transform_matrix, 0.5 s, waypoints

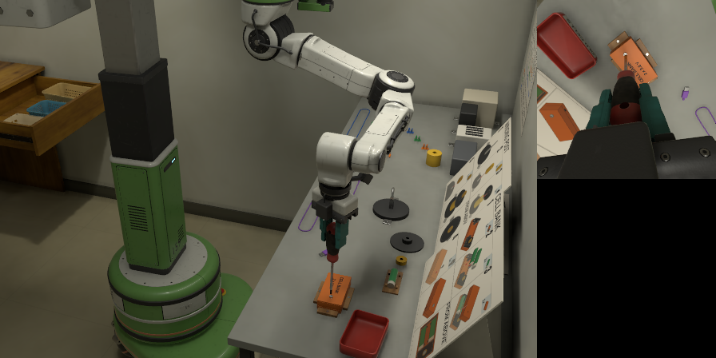R 600 -421 205, 2 3 -100, -87 49 0, 31. Base. Camera 774 -1530 1008, -24 83 -50, 96 28 -1
matrix: -0.492 -0.870 0.016 0.600 -0.870 0.492 0.028 -0.421 -0.032 -0.001 -0.999 0.205; gripper: 0.031
base: 0.000 0.000 0.000

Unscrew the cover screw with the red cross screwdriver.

matrix: -0.999 0.034 0.036 0.600 0.034 0.999 -0.004 -0.420 -0.036 -0.003 -0.999 0.207; gripper: 0.022
